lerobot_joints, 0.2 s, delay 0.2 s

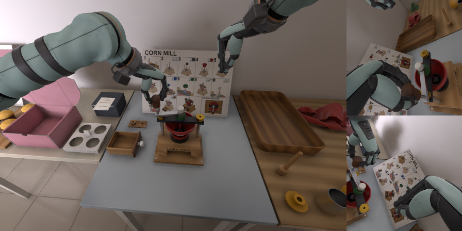R joints 149 68 -113 103 -85 62 -162, 520 -119 342, 0 0 -100, 91 42 0, 0, tips 12 34 104, 20 39 105, 5 41 105. L joints 94 55 -54 101 114 -84 37, 528 56 245, 0 1 -100, -57 82 0, 21, tips 12 -21 105, 20 -55 105, 4 -55 105. Torso joints 197. Base. Camera 180 1 502, 73 1 -68, 1 -100 0
{"right_j1.pos": 148.6, "right_j2.pos": 67.8, "right_j3.pos": -113.4, "right_j4.pos": 103.5, "right_j5.pos": -85.0, "right_j6.pos": 62.4, "right_j7.pos": -161.7, "right_grip.pos": 0, "right_thumb_x.pos": 11.9, "right_thumb_y.pos": 34.4, "right_thumb_z.pos": 104.2, "right_index_x.pos": 20.1, "right_index_y.pos": 39.3, "right_index_z.pos": 104.6, "right_middle_x.pos": 5.2, "right_middle_y.pos": 41.4, "right_middle_z.pos": 104.8, "left_j1.pos": 93.6, "left_j2.pos": 55.0, "left_j3.pos": -54.1, "left_j4.pos": 100.8, "left_j5.pos": 114.1, "left_j6.pos": -84.0, "left_j7.pos": 36.8, "left_grip.pos": 26, "left_thumb_x.pos": 12.5, "left_thumb_y.pos": -21.3, "left_thumb_z.pos": 104.5, "left_index_x.pos": 19.8, "left_index_y.pos": -55.3, "left_index_z.pos": 105.0, "left_middle_x.pos": 4.4, "left_middle_y.pos": -55.0, "left_middle_z.pos": 105.4, "t1.pos": 197.0, "forward.pos": 0.0, "left.pos": 0.0, "turn_left.pos": 0.0}

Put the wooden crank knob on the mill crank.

{"right_j1.pos": 148.6, "right_j2.pos": 67.8, "right_j3.pos": -113.4, "right_j4.pos": 103.5, "right_j5.pos": -85.0, "right_j6.pos": 62.4, "right_j7.pos": -161.7, "right_grip.pos": 0, "right_thumb_x.pos": 12.8, "right_thumb_y.pos": 39.4, "right_thumb_z.pos": 102.6, "right_index_x.pos": 20.4, "right_index_y.pos": 41.3, "right_index_z.pos": 104.7, "right_middle_x.pos": 4.7, "right_middle_y.pos": 40.6, "right_middle_z.pos": 104.9, "left_j1.pos": 92.5, "left_j2.pos": 54.9, "left_j3.pos": -54.3, "left_j4.pos": 101.7, "left_j5.pos": 112.6, "left_j6.pos": -83.1, "left_j7.pos": 37.1, "left_grip.pos": 8, "left_thumb_x.pos": 13.5, "left_thumb_y.pos": -39.6, "left_thumb_z.pos": 99.4, "left_index_x.pos": 18.7, "left_index_y.pos": -47.4, "left_index_z.pos": 102.9, "left_middle_x.pos": 4.7, "left_middle_y.pos": -44.7, "left_middle_z.pos": 101.4, "t1.pos": 197.0, "forward.pos": 0.0, "left.pos": 0.1, "turn_left.pos": 0.0}
